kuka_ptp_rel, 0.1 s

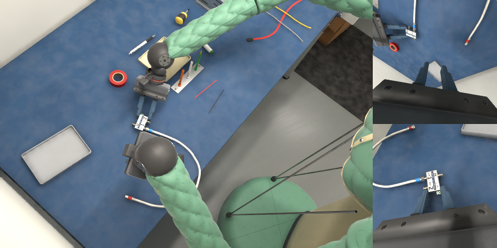R joints 62 21 -93 81 103 -46 118, 729 149 23, -19 64 -75, 96 28 0, 29. L joints 5 23 1 127 30 -103 35, 642 340 191, 40 -11 -91, -28 93 -24, 30. Torso joints 844. Camera 457 593 1112, 11 -41 -90, -83 -54 14

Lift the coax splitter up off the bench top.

R: PTP_REL {A1 0.92, A2 -0.12, A3 0.05, A4 0.45, A5 -0.11, A6 -1.07, A7 0.85}
R: GRIP(0.0)
L: PTP_REL {A1 0.92, A2 -1.07, A3 -0.33, A4 0.33, A5 -1.00, A6 -1.20, A7 2.34}
